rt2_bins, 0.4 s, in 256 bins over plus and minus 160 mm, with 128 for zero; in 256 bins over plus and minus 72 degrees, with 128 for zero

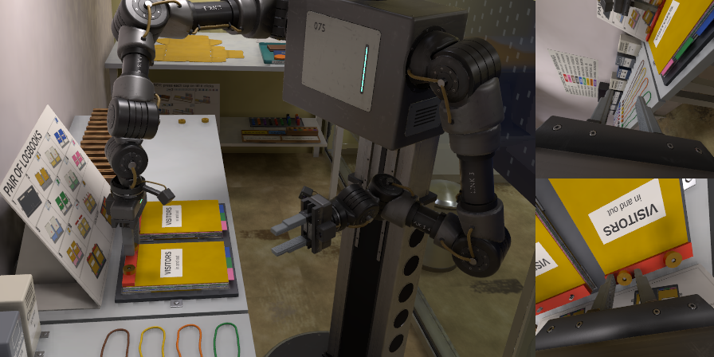R 568 -127 903, 0 0 -100, 66 75 0, 34. L 366 113 969, 99 -6 -10, -10 1 -100, 40. Base. Camera 1024 861 1616, -57 -68 -46, -78 62 5

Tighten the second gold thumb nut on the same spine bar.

0 128 128 128 128 128 129 228 128 128 128 128 128 128 163 128 128 128
